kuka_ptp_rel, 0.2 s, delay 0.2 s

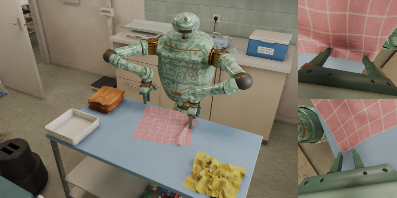R joints 96 43 -107 137 -134 94 -23, 324 -153 65, 0 0 -100, 100 0 0, 31. L joints 103 43 -126 132 -132 75 -9, 334 184 13, 0 0 -100, -99 -15 0, 100. Torso joints 298. Base. Camera 1613 611 1001, -74 -43 -52, -49 87 -2

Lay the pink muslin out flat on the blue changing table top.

L: PTP_REL {A1 0.09, A2 -0.33, A3 0.47, A4 -1.66, A5 1.36, A6 -0.32, A7 -1.48}
L: GRIP(99.7)
